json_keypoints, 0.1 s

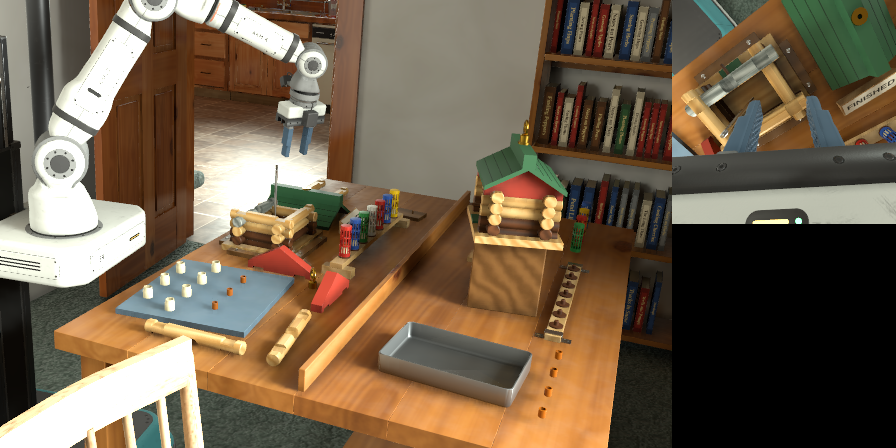R 502 298 215, -16 12 -98, 59 81 0, 44. Base. Camera 1019 -1492 654, -21 93 -32, 97 24 6
{"arm": {"points": [521.3, 283.7, 332.7, 483.6, 272.0, 215.1, 521.2, 323.1, 215.0]}, "base": [0.0, 0.0, 0.000]}

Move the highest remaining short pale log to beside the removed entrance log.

{"arm": {"points": [521.1, 239.6, 345.3, 483.6, 221.1, 228.4, 512.2, 277.8, 227.5]}, "base": [0.1, 0.0, 0.000]}
